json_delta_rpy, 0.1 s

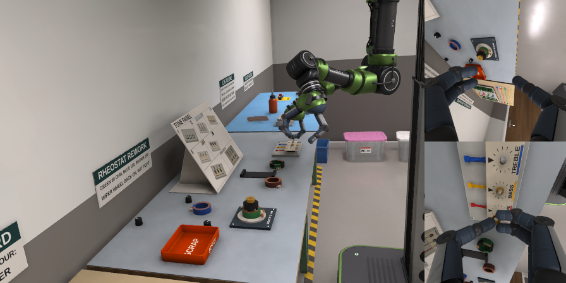R 442 19 71, 16 10 -98, -97 -15 -17, 0, tips 0 -8 129, 12 9 131, -12 8 130. L 345 557 229, 31 39 -87, -94 24 -23, 56, tips 0 37 134, 12 -36 136, -12 -36 136. Base. Camera 213 1723 572, 32 -91 -28, -95 -31 -9

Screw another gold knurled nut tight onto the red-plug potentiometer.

{"right": {"position": {"x": 0.4, "y": 3.4, "z": -2.6}, "rotation": {"roll": -1.4, "pitch": 1.7, "yaw": 3.7}}}
